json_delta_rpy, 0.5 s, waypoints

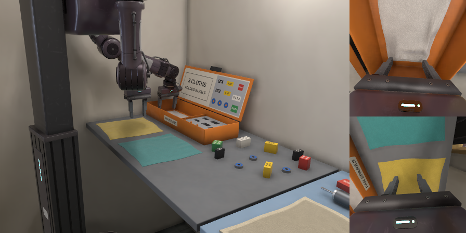R 292 75 888, -1 0 -100, -98 21 1, 50. L 587 232 839, 3 21 -98, -99 17 0, 80. Base. Camera -460 -1049 1278, 63 73 -29, 76 -65 1

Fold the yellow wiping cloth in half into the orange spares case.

{"right": {"position": {"x": -0.3, "y": 0.2, "z": 0.2}}, "left": {"position": {"x": -22.1, "y": -4.8, "z": 63.4}, "rotation": {"roll": 0.1, "pitch": -0.2, "yaw": -0.1}, "grip": 0.66}, "base": {"forward": 0.0, "left": 0.6, "turn_left": 0.0}}
